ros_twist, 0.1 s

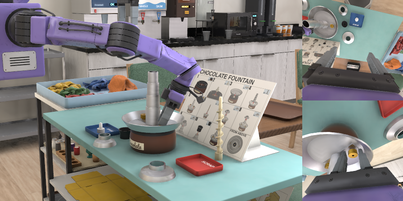R 496 -326 120, -37 22 -90, -51 -86 0, 36. L 532 -10 463, 0 0 -100, 0 100 0, 94. Base. Camera -310 -1543 537, 51 83 -23, 85 -53 0

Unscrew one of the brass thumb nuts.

right_twist: {linear: {x: -0.006, y: -0.001, z: 0.003}, angular: {x: -0.06, y: 0.01, z: -1.91}}
right_gripper: {position: 0.036}
left_twist: {linear: {x: 0.000, y: 0.000, z: 0.000}, angular: {x: 0.00, y: 0.00, z: 0.00}}
left_gripper: {position: 0.094}
cmd_vel: {linear: {x: 0.000, y: 0.000}, angular: {z: 0.00}}
